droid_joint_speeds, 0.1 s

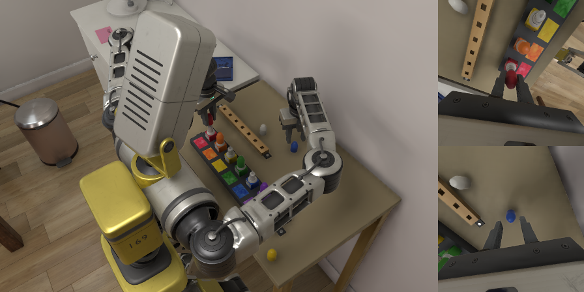R joints 92 1 -93 61 -87 88 -5, 509 32 61, 0 0 -100, 91 -42 0, 37. L joints 108 66 -98 134 101 -91 170, 309 227 111, 0 0 -100, -98 -21 0, 23. Torso joints 356. Base. Camera -85 -517 962, 32 56 -76, 83 -55 -6

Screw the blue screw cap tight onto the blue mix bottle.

[-0.23, -0.01, -0.12, -0.02, -0.14, -0.23, -0.01, 0.66, -0.17, 0.01, -0.09, 0.06, -0.23, 0.14, 0.04, 1.00, 0.000, 0.000, 0.000, 0.00]
